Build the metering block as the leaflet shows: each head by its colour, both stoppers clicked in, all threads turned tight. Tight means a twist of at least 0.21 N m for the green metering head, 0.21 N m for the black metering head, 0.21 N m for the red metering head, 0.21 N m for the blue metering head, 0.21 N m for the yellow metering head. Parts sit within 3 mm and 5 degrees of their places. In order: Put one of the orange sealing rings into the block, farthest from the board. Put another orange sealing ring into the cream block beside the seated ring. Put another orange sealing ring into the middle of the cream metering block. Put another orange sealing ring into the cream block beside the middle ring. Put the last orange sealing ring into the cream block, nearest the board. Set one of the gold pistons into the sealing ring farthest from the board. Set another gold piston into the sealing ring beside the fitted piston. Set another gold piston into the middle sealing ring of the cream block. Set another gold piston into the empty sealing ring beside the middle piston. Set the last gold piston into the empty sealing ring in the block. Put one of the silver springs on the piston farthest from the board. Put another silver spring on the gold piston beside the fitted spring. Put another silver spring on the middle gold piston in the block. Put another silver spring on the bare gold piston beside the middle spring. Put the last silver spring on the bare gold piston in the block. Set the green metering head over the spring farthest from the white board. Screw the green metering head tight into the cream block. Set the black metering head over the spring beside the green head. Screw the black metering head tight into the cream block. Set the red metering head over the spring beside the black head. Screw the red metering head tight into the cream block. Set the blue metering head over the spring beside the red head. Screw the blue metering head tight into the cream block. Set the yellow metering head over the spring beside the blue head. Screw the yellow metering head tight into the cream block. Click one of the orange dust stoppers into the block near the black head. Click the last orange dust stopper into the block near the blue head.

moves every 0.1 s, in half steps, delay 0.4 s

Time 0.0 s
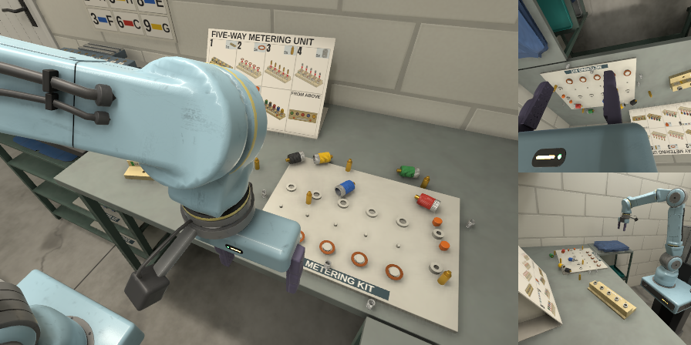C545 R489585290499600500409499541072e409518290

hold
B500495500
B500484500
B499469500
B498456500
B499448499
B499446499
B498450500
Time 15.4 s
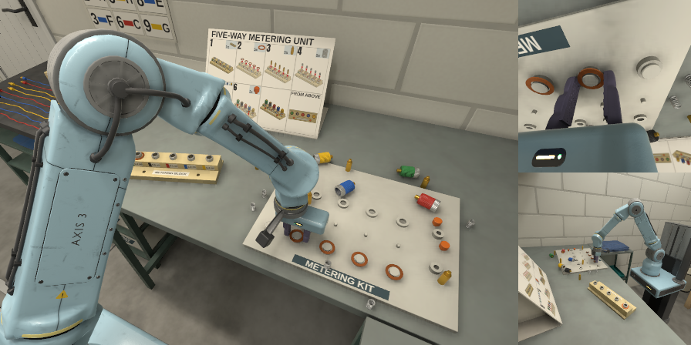C545 R511648340499600499409500541033e459537316

R409486564
R405490565
R406494567
R406496567
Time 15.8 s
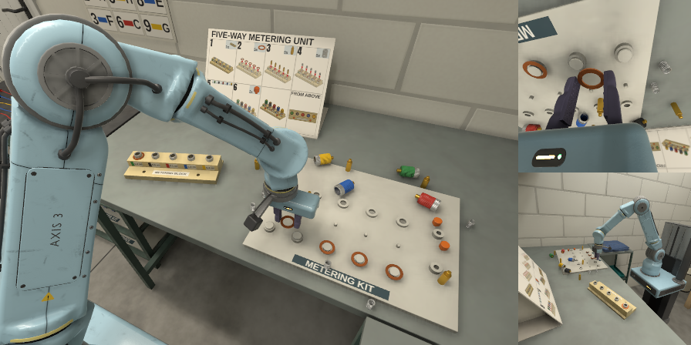C545 R504639345500600499409500541033e451533314

R404498569
R404500567
R404500567
R406500567e446514525
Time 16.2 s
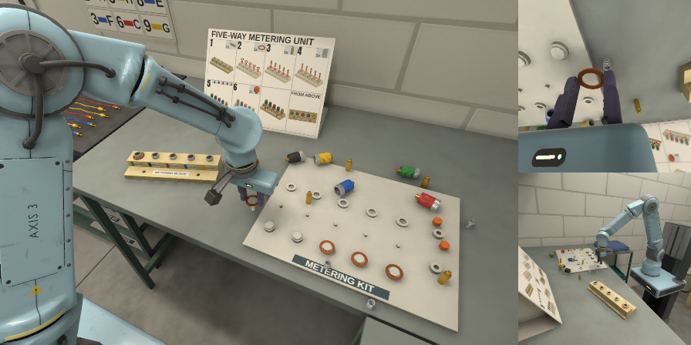C545 R483636359500600500409500541033e438531316

R406500567e446518527
R406500567e450520525
R406500567e452524526
R406502567
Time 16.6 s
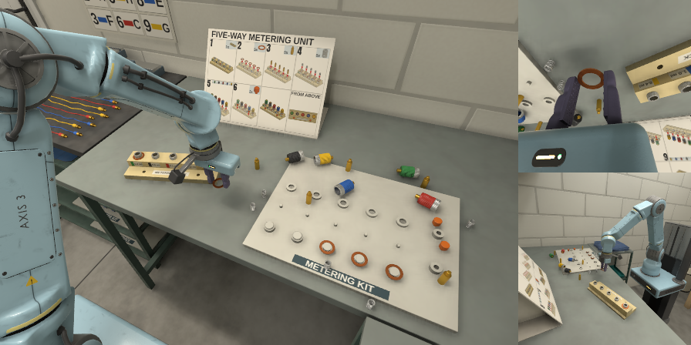C545 R462636374500600500409500541033e427533320

R406502567
R409502562
R417502558
R430502548
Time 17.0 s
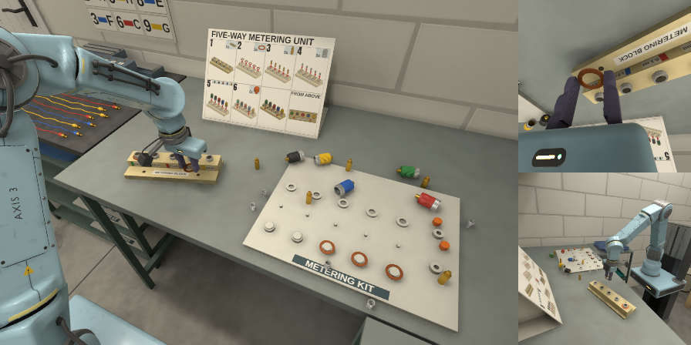C545 R441636388500600499409501541033e415537326

R447506537
R468510523
R483512514502500502500
R494510505
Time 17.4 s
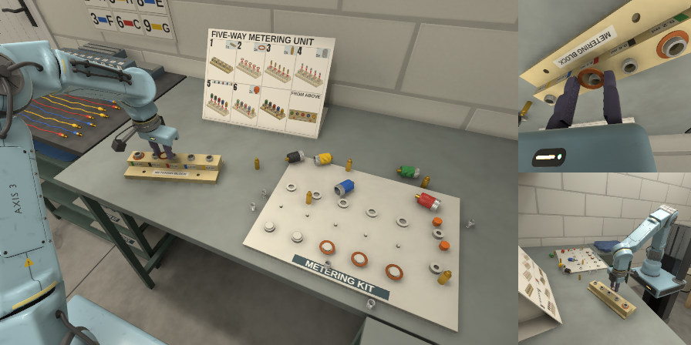C545 R421636402501600499409501541033e406544332

R500506500
hold
R500500500
hold
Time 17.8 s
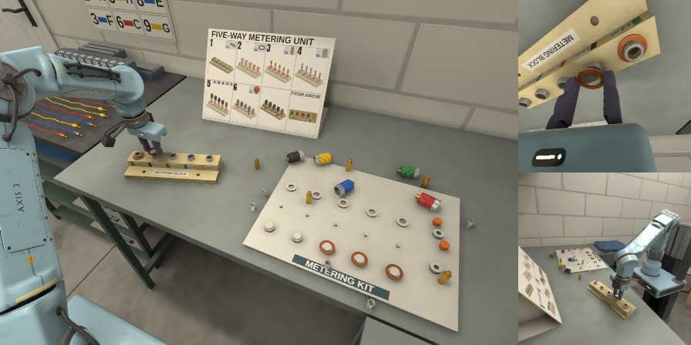C545 R413638407500600500409501541033e402549336

hold
R502506500498500500500
R502510500496500498500
R500514500
R500514500
R500512500
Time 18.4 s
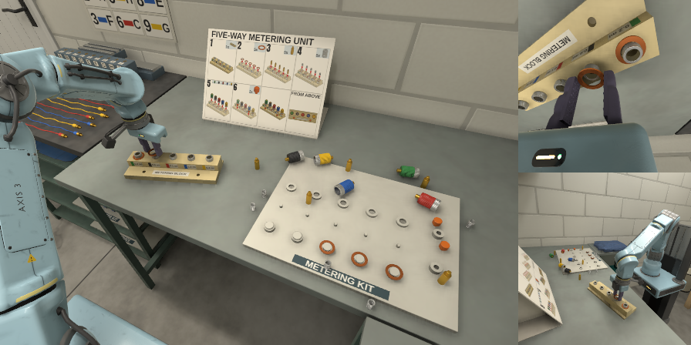C545 R412639408500600500409500541033e402549336

R500506500
R500504498
R500504500
hold
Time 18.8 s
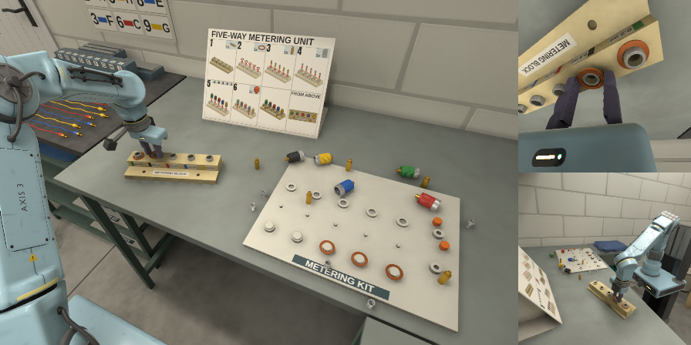C545 R412642408501600499409501541033e402551337

R500502500
hold
hold
R500500500500500500507
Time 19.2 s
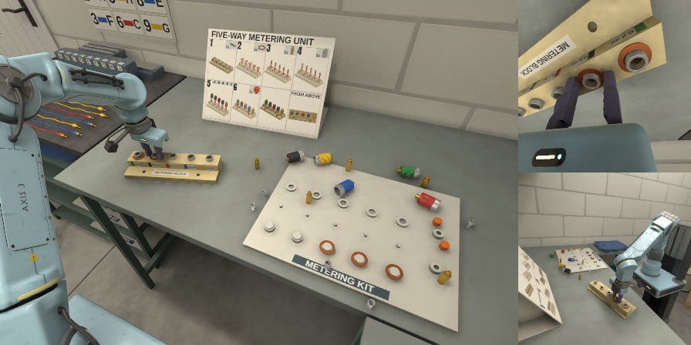C545 R412643408501600499409501541033e402551338

hold
hold
hold
hold
R498496500
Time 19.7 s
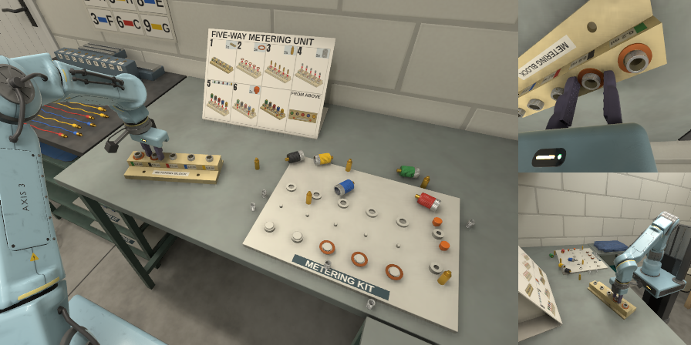C545 R412643408501600499409501541033e402551338

R498490500
R502478500
R511468493
R534470477
R559480461e522468474
